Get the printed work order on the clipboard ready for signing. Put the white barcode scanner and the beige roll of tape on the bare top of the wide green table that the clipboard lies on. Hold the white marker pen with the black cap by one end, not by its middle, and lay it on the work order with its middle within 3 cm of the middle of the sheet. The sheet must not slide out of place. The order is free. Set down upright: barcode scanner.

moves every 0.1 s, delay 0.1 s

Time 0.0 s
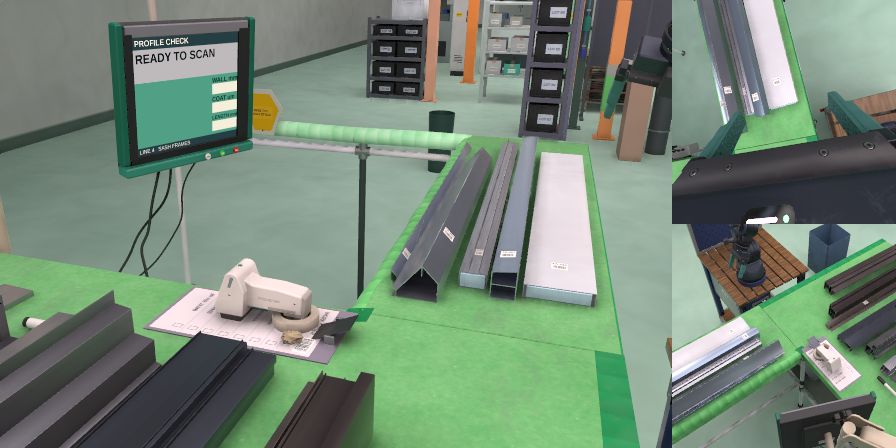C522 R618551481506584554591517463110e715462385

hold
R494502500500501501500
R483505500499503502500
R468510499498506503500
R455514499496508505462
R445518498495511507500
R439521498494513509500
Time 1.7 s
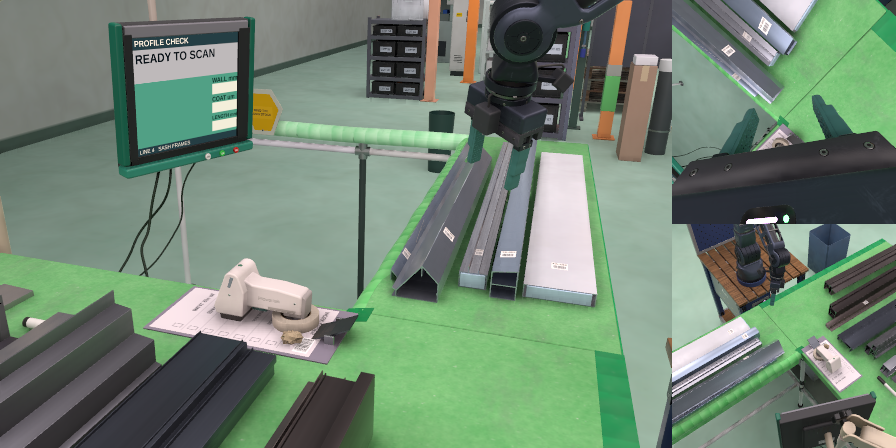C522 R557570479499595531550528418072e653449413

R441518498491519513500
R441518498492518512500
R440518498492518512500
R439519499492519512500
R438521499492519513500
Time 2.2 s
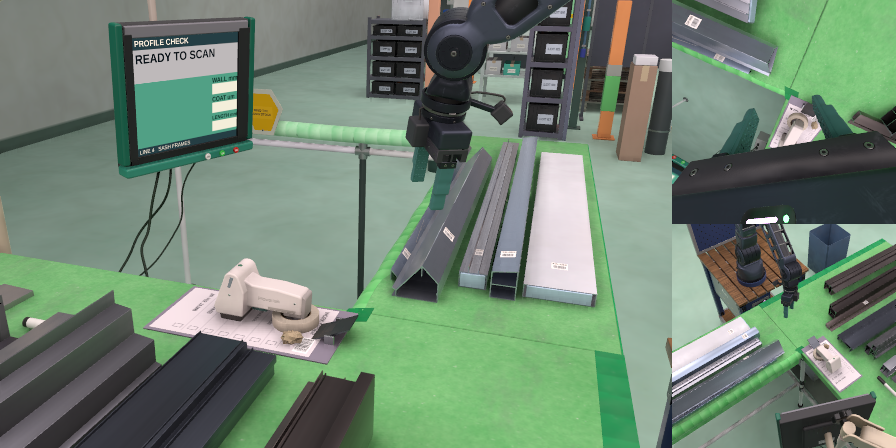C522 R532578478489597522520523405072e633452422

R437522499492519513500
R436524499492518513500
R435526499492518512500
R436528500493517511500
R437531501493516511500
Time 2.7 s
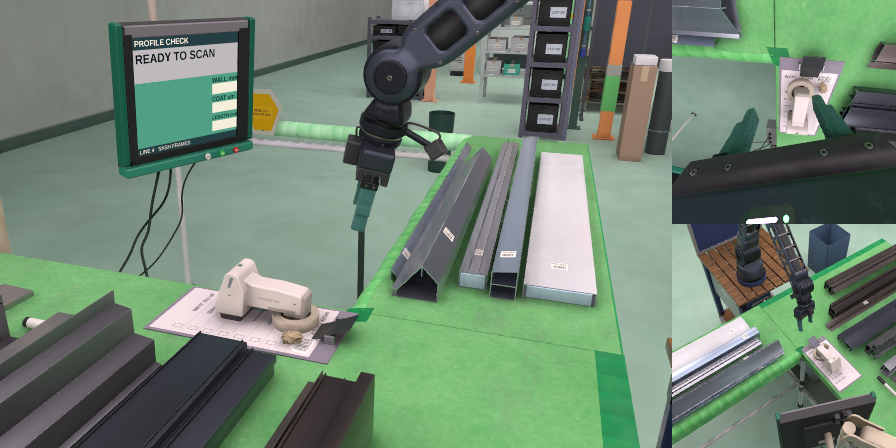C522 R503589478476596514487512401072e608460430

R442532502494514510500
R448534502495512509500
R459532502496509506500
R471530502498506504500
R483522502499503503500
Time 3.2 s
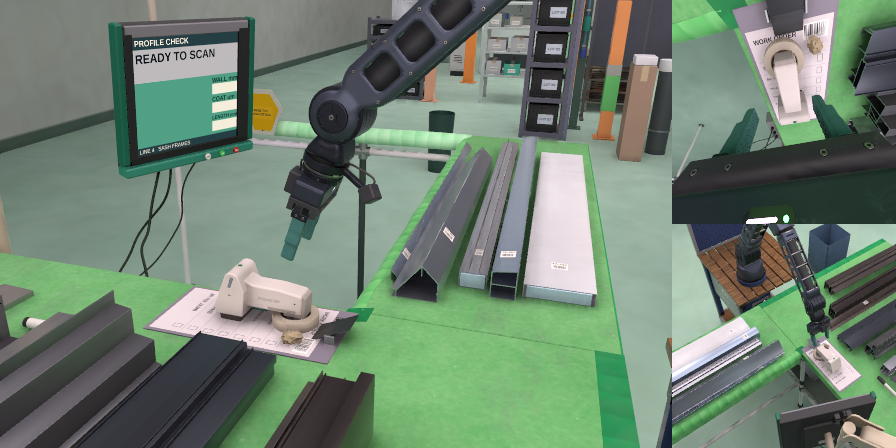C522 R483601478468594512469502405072e593469434

hold
R497504501
hold
hold
hold
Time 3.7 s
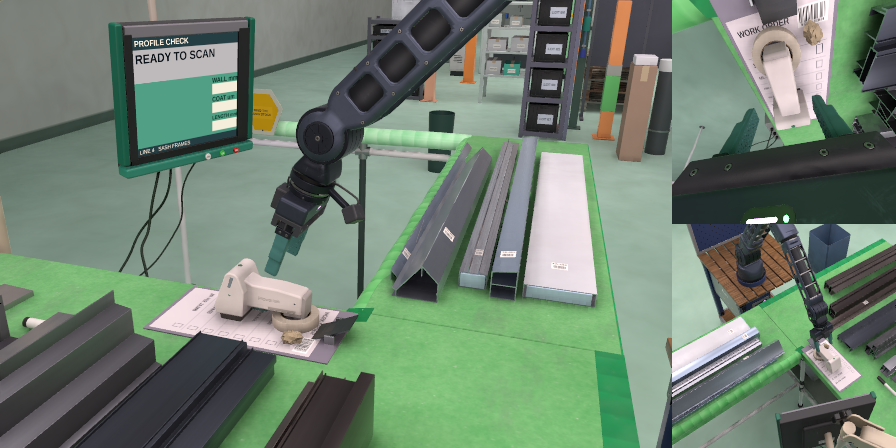C522 R478607479466593512467500406072e588472436

R497509500
R493520501
R489531501
R487534502500499500500
R488533502
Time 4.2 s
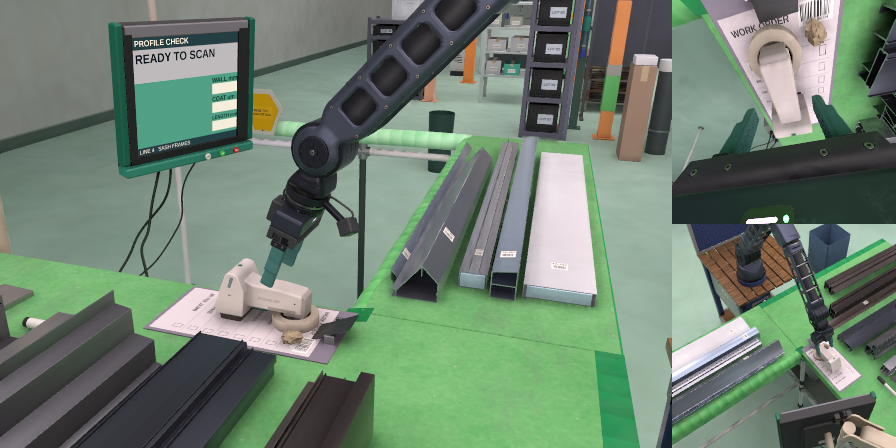C522 R475615479466593512467500406072e582477438

R488530503
R491525503
R493520503
R496512502
hold
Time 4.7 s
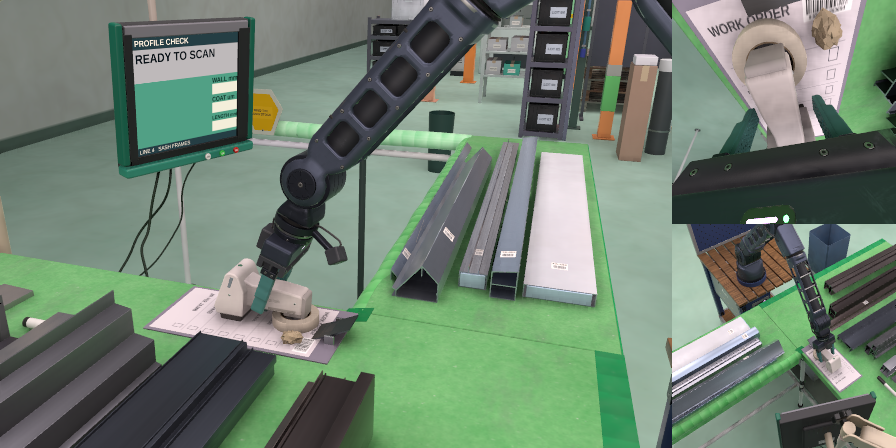C522 R471625481466593512468500405072e575483441

hold
R500500500500500500460
R500500500500500500460
R500500500500500500460
hold
R500499500500500500478
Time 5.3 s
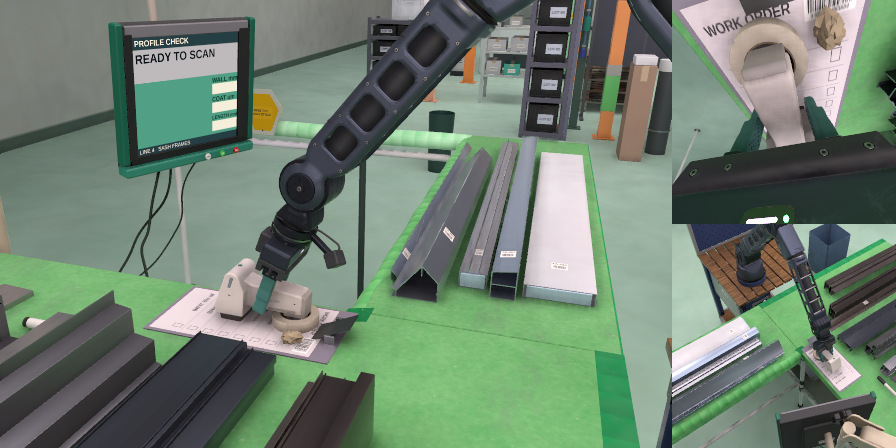C522 R471626481466593512468500405042e575483441

hold
R500498500
R500493500
R500486500
R501477499
R502472499
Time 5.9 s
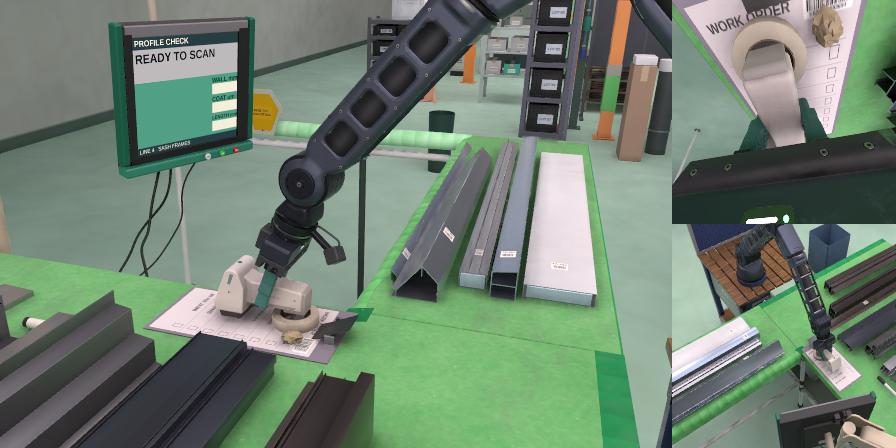C522 R471623481466593512468500405038e575483441

R504468498
R506469497
R505477497
hold
hold
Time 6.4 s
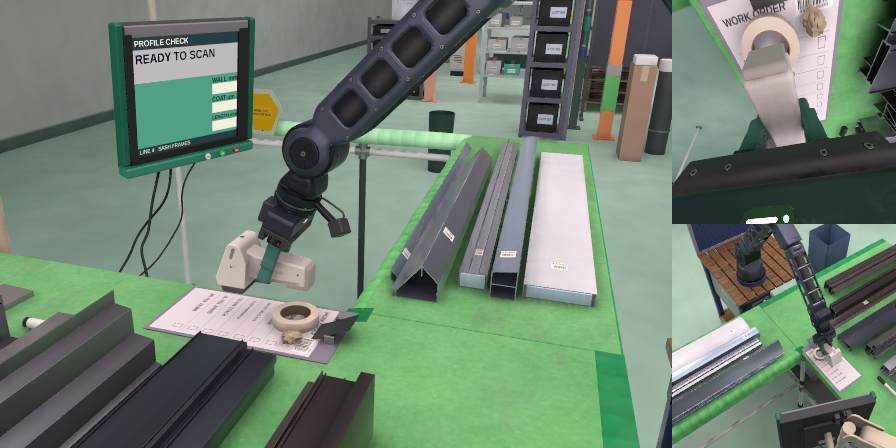C522 R473612480466593512468500405038e582477438

hold
R510499495
R522498490500500501500
R538497482500500502500
R549497477501500503500
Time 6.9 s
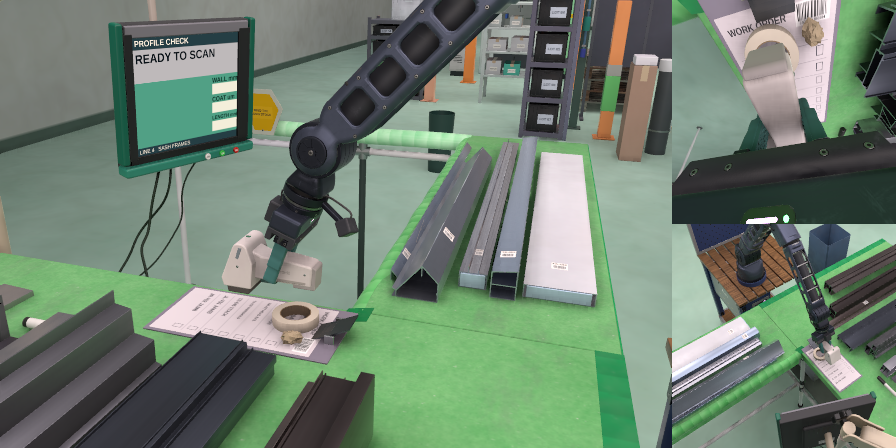C522 R477612478466593512468500405038e584475437

R557497473501500504500
R562497471502500505500
R564497470501500505500
R565497470502500505500
R564497470501500505500
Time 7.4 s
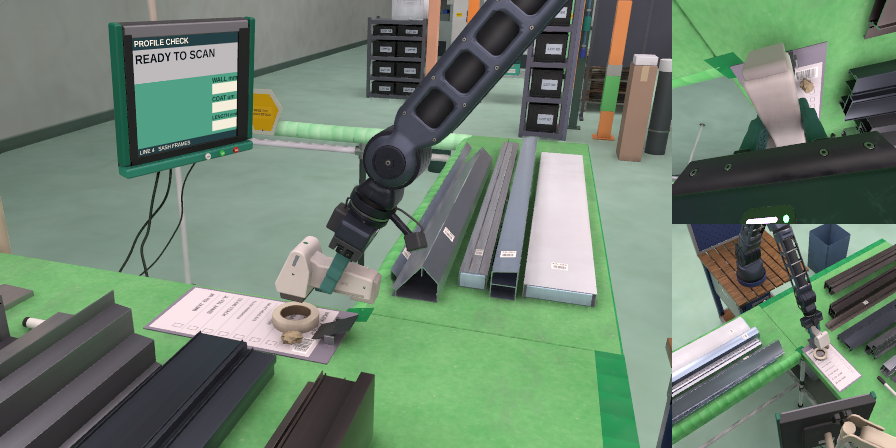C522 R501611466460590514468500405038e600464431

R564498470502499505500
R561503471501499504500
R556511473501499504500
R543522479501500503500
R530531485
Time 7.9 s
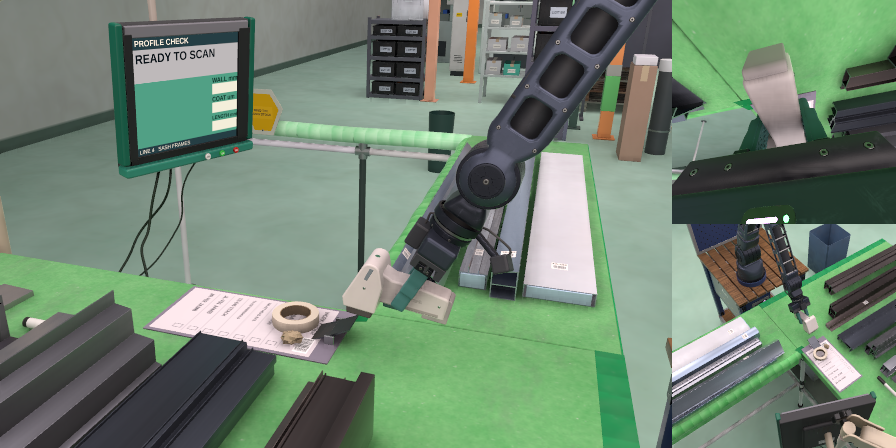C522 R528613454453587515469500405038e618456424

R516535492
R507534497500500501500
R502528499
R501522500
R501513500
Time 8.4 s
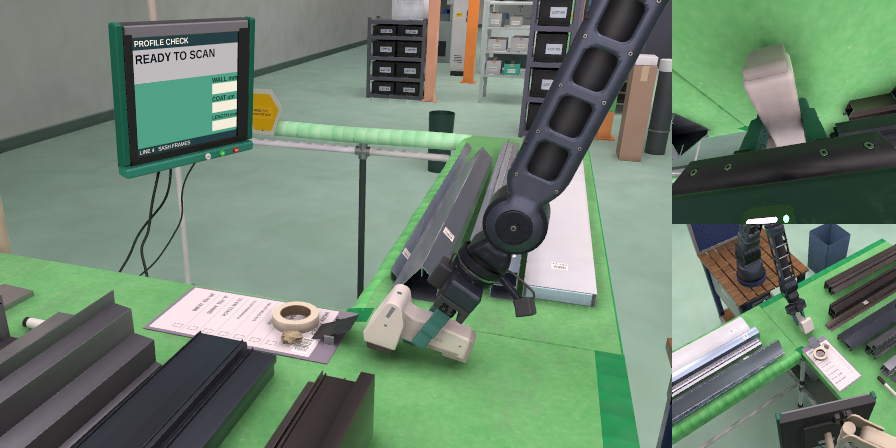C522 R532626452452586516468500405038e609460428

hold
hold
hold
R500500500500500500528
hold
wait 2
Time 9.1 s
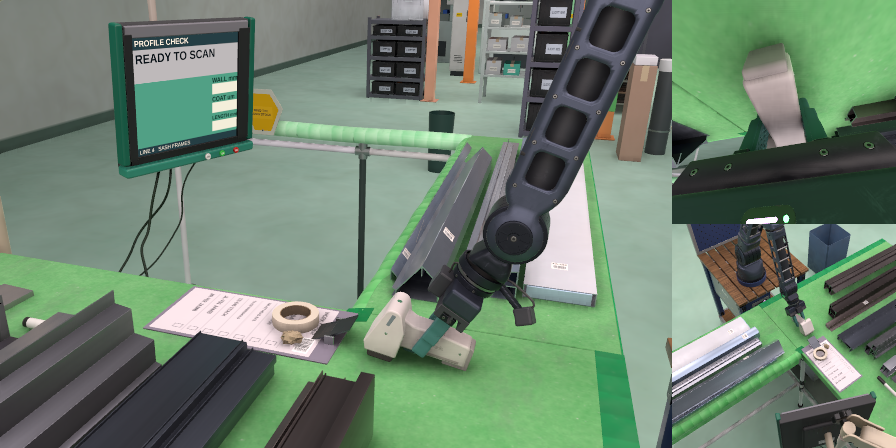C522 R532628452452586516468500405038e605461429

hold
hold
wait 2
R501494499
R503483499
R505468498
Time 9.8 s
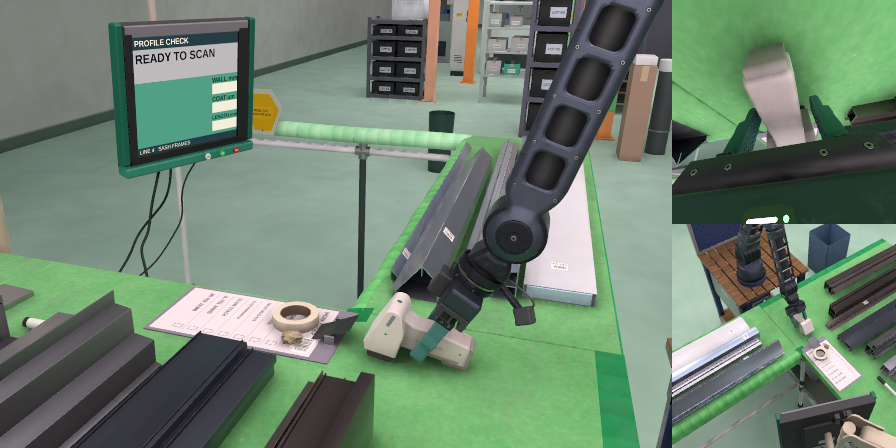C522 R532627452452586516468500405066e606461429

R507453498
R502445502500501499500
R492443510500501498500
R476453521499501497482
R461469531499501497500
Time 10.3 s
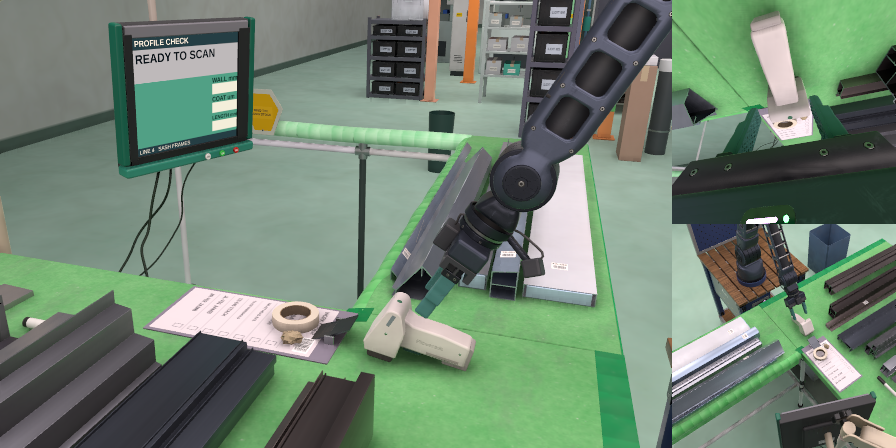C522 R532608453453587516468500405066e624454421

R450486537499501497500
R444496540499502497500
R443503541499502497500
R443508541499502497500
R448515538499501497500
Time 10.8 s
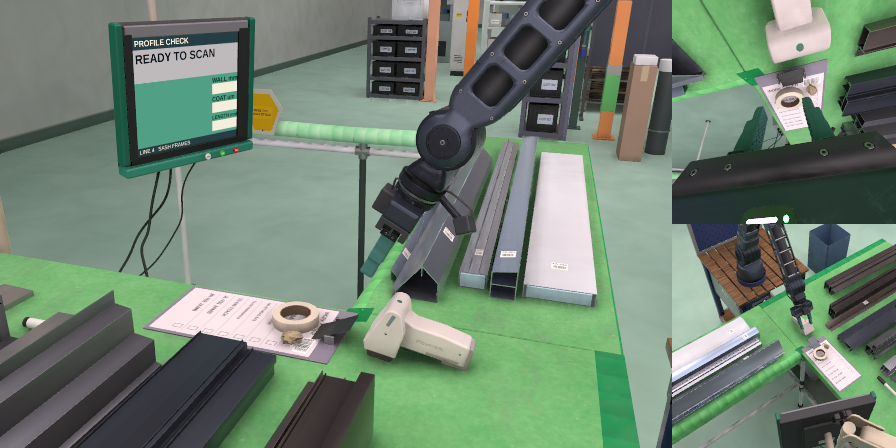C522 R509603470458589515465500406048e612458429

R453521533499501498500
R463525526
R472526520500501499500
R483521513
R491513507
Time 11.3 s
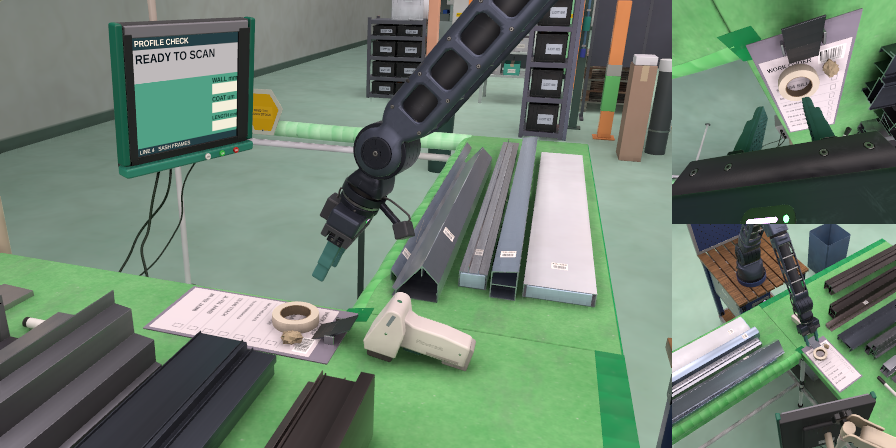C522 R495612481461591515464500407048e598467437

hold
R499501501
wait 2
R496508501
R492518503
R488528504
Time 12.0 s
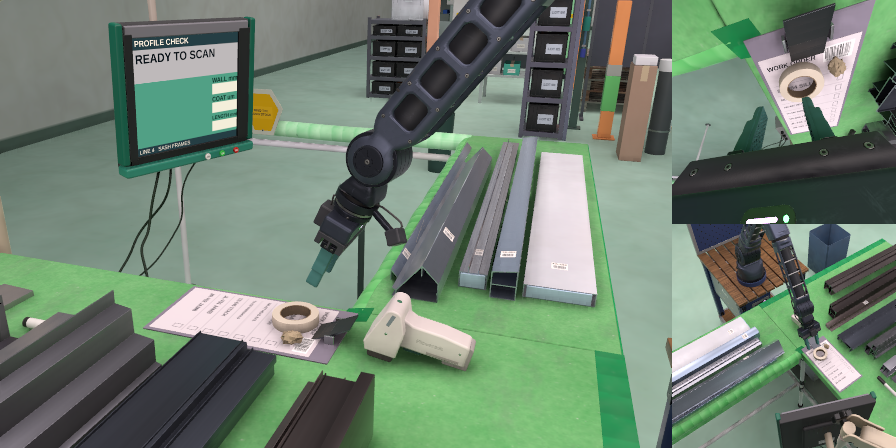C522 R493615482461591515464500407048e594469439

R486532505
R486530505500500501500
R488527504
R491522503
R492517502
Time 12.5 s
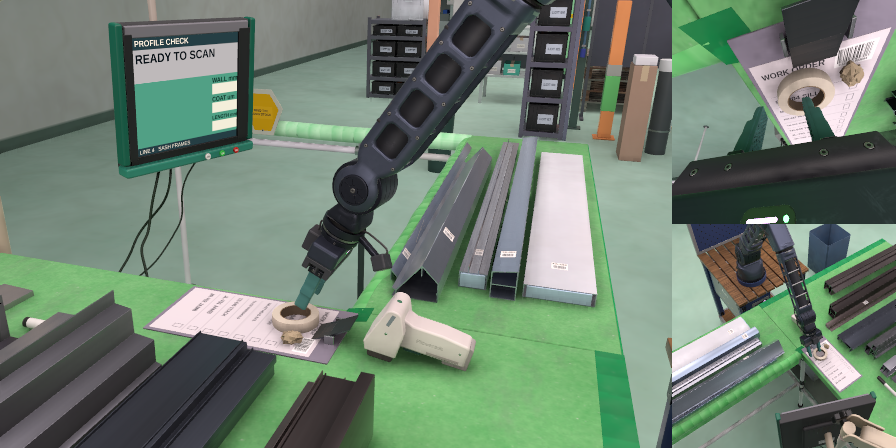C522 R487628484460591515464500407048e583478444

R495512502
hold
hold
R500500500500500500461
hold
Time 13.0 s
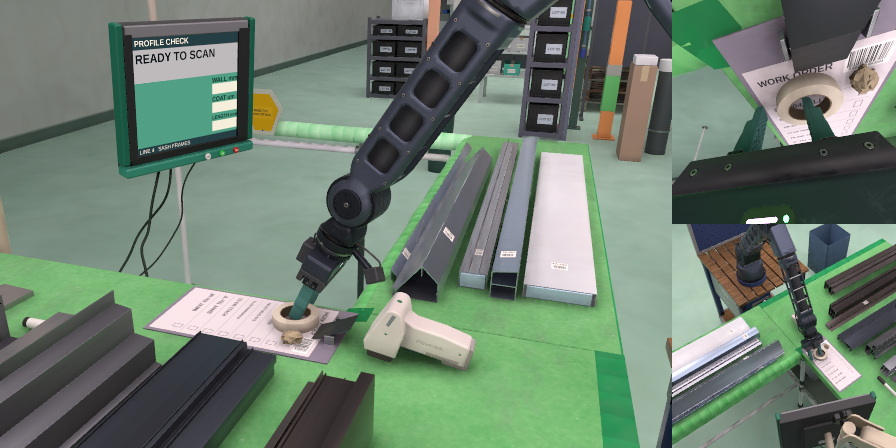C522 R486631485460590515464500407048e581480446

hold
hold
hold
hold
R500499500
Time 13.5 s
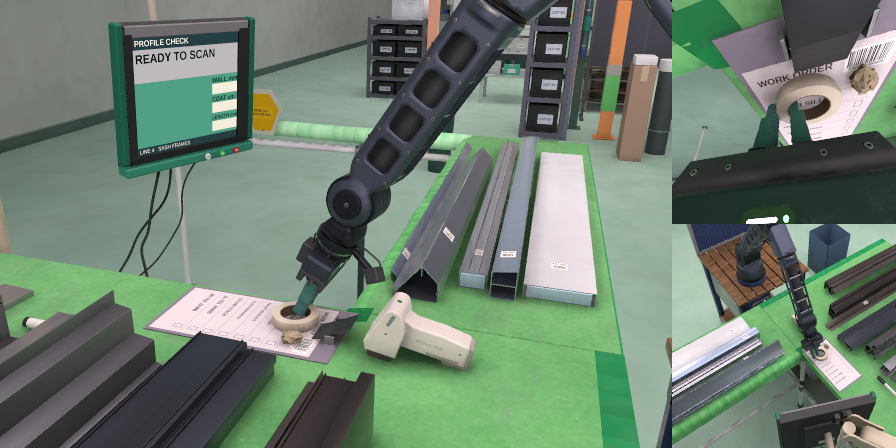C522 R486631484460590515464500407015e581480445

R500494500
R500489500500500500504
R499482500
R498478500
R495474501
R494474501
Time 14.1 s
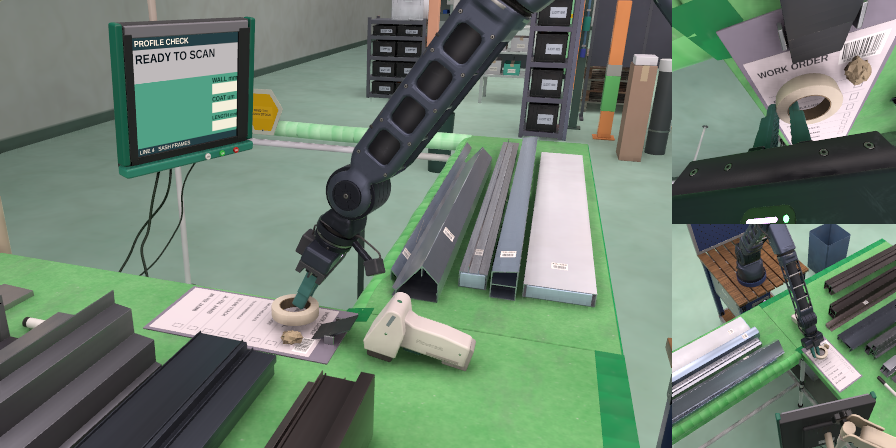C522 R485627485460591515464500407015e583478444

R495482501
hold
hold
hold
hold
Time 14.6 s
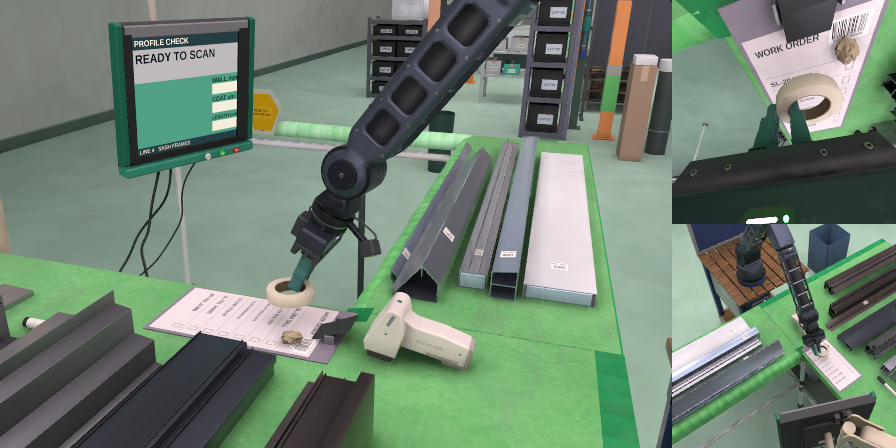C522 R484620485460590515464500407015e586475442

hold
R490499502
R478499504
R462499507500499500500
R451498509
R442498511
R437497512500499500500
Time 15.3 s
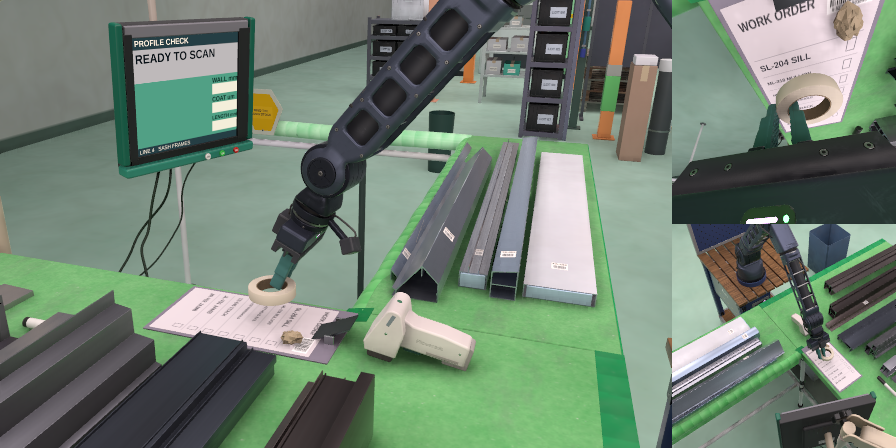C522 R474620487460591515465500406015e580479443

R435498513
R435498513500498501500
R434498512500498501500
R434498512500498501500
R434498512
